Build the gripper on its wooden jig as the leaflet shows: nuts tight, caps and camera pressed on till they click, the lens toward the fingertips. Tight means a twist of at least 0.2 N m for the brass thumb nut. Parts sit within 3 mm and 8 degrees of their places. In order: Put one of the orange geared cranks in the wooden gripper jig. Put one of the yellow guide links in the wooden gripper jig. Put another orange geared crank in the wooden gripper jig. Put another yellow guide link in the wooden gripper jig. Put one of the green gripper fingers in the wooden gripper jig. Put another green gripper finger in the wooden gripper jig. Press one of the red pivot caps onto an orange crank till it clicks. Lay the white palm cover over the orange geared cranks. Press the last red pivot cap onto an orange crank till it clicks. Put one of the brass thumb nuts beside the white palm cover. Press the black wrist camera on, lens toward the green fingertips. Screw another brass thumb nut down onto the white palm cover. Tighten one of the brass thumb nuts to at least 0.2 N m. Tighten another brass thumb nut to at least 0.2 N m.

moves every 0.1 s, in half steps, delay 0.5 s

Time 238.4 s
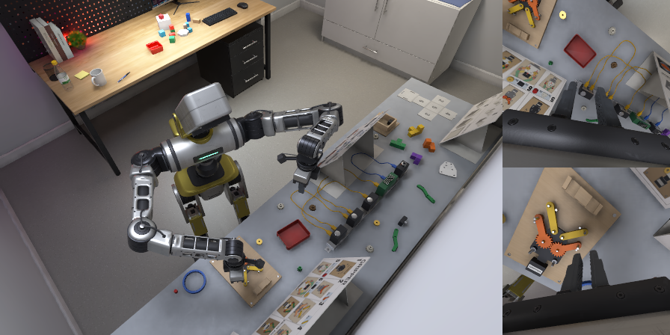C551 R466798365500600499506499400013e396725371 L531744423500600500547500588030e562714483

R410410506503500501500
R412410503
R412410503
R414414505
R422422504
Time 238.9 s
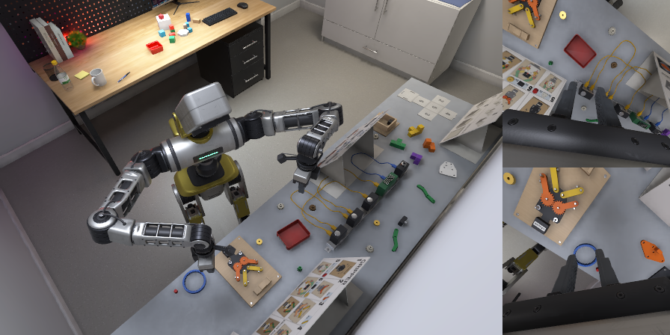C551 R440771367500600499506499400030e371713375 L531744423500600500547500588030e562714483

R437438502e456492530
R458458501e472490521
R477476500
hold
hold
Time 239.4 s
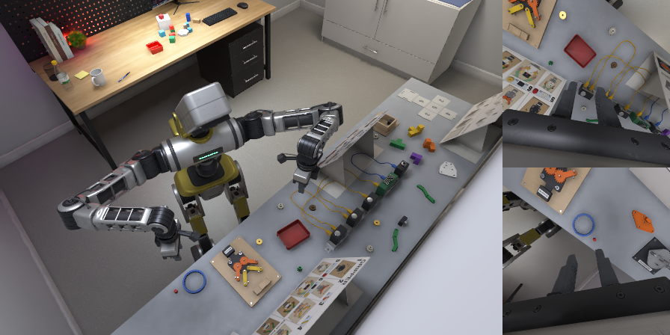C551 R418749368500600499506499400030e351710385 L531744423500600500547500588030e562714483

R500500500
hold
B500500499
B499500494
B497500487
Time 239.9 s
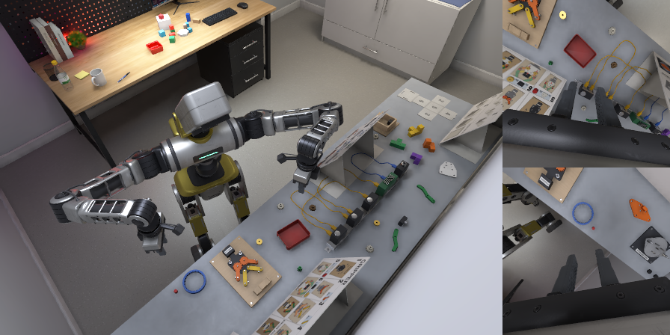C551 R413744368500600500506500400030e347708388 L531744423500600500547500588030e562714483

B494500479
R498500501 B492500472
L499500498 B491500465
R498500501 L499500498 B490501458
B488501451
B486501444
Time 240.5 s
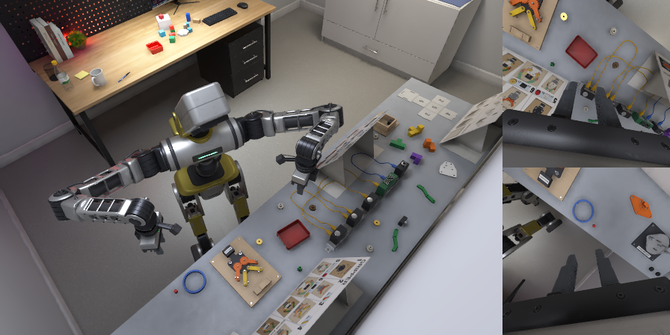C551 R409744370500600500503500400030e343708392 L529744420500600500550500586030e561714480

L498498501 B484501439
R498500501 B483501434
B483501430
R498500501500502500500 L500500500 B482501425
B481501422
